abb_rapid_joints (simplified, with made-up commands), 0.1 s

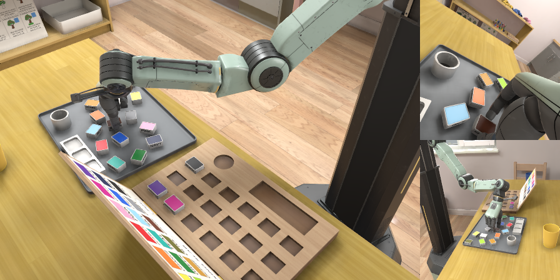R joints 16 40 63 -37 -95 76, 686 -298 895, 0 0 -100, -14 -99 0, 13, tips 20 33 149, 21 78 150, 8 52 88, -13 49 78. Torso joints 662. Base. Camera 865 564 1607, -36 -64 -68, -87 49 0
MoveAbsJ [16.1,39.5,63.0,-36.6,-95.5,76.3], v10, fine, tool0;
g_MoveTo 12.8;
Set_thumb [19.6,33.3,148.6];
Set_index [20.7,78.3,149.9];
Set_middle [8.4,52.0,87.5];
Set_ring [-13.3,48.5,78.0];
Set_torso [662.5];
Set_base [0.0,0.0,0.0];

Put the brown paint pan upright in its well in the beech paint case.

MoveAbsJ [16.0,39.7,63.5,-36.7,-96.0,76.0], v20, fine, tool0;
g_MoveTo 0.0;
Set_thumb [19.7,39.0,147.7];
Set_index [21.4,72.1,149.0];
Set_middle [8.4,52.0,83.5];
Set_ring [-13.3,48.5,74.0];
